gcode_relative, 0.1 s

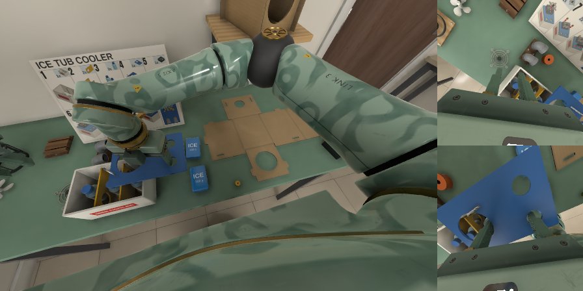R 369 106 141, 2 0 -100, -30 -96 -1, 73. L 399 388 212, 28 12 -95, 41 -91 0, 34. Base. Camera 147 -19 518, 50 -15 -85, -28 -96 0

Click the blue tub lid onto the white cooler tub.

T1 G91 G1 X0.0 Y0.0 Z0.0 A0.0 B0.0 C0.0 S63.0
M100 (base) -6.3 18.4 0.0
